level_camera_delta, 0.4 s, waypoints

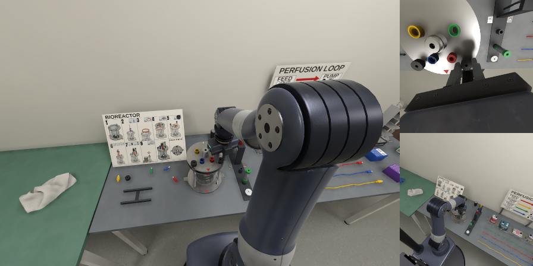R 88 544 412, 0 100 0, 93 0 38, 27. Base. Head -7 44. Camera 763, 0 69 72, 100 0 0

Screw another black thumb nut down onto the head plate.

R501501500500505500512 B500500500
